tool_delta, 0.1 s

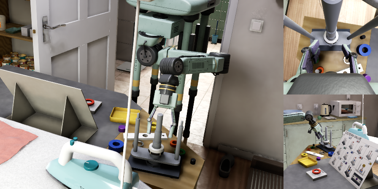R 119 644 1045, -11 86 -49, -98 0 22, 68. Camera 760, 3 43 90, 100 -8 0

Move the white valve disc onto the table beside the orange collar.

R525501529500501500500
